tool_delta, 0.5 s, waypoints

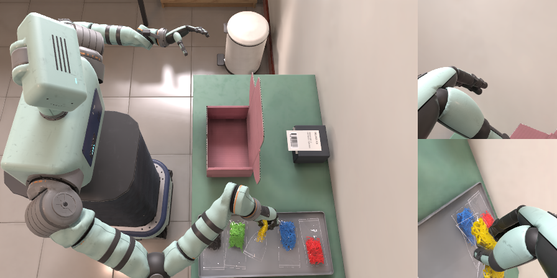R 179 1049 141, 3 93 -37, 100 0 7, 1, tips 13 34 103, 17 47 104, 3 48 104. L -37 935 735, 69 -9 -72, -70 20 -69, 81, tips 13 10 103, 18 -89 104, 3 -89 105. Camera 1152, 1 93 38, 100 -1 0

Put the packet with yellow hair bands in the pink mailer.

R579422419499517499499t502511495i500494498m500496498 L500500500500500500500
